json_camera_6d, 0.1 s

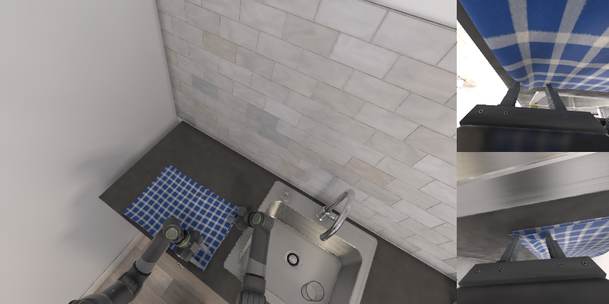R 29 292 1107, -52 7 85, -66 61 -45, 53. L -105 448 992, 55 73 40, 53 -68 50, 53. Camera 1267, 6 -56 -83
{"right": {"position": [0.029, 0.292, 1.107], "rotation": [0.546, 0.793, 0.271, -0.655, 0.606, -0.451], "gripper": 0.053}, "left": {"position": [-0.105, 0.448, 0.992], "rotation": [-0.639, 0.066, 0.766, 0.534, -0.679, 0.504], "gripper": 0.053}}

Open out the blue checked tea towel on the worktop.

{"right": {"position": [0.029, 0.296, 1.111], "rotation": [0.547, 0.792, 0.271, -0.656, 0.606, -0.450], "gripper": 0.053}, "left": {"position": [-0.106, 0.451, 0.997], "rotation": [-0.641, 0.064, 0.765, 0.533, -0.680, 0.503], "gripper": 0.053}}
